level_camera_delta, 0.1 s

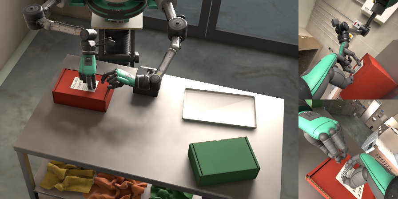R -187 1382 1378, 1 100 -1, 1 -1 -100, 28, tips 15 25 124, 24 68 125, 6 68 125, -10 40 66, -21 39 60. L -120 1369 1365, -79 61 -6, 61 76 -24, 24, tips 14 -28 124, 23 -67 125, 6 -67 125, -10 -40 66, -21 -39 59. Base. Camera 1474, 4 73 68, 100 -5 0

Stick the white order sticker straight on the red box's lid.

R505504499501500500502t500499500i501503501m500501500r500500499l500500500 L500504499501500500507t503508502i500500500m500500500l500500500 B500500500
